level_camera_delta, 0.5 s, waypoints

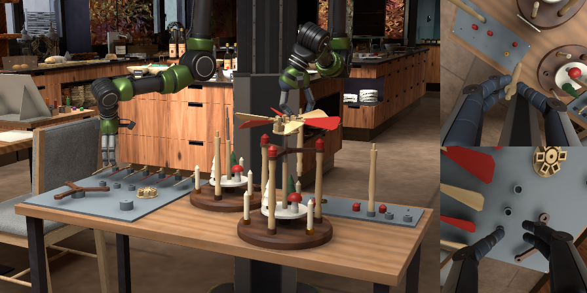R -364 440 1886, 0 100 -7, 4 -7 -100, 29, tips 0 -24 146, 12 22 147, -12 22 146. L 234 280 1738, 15 99 -1, -99 15 -1, 6, tips 0 12 144, 12 -11 146, -12 -12 146. Base. Camera 539, 0 21 98, 100 1 0

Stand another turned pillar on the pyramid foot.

R500500500500500500500t500500500i500500500m500500500 L380522538501517502494t500484492i500514494m500515493 B500500501
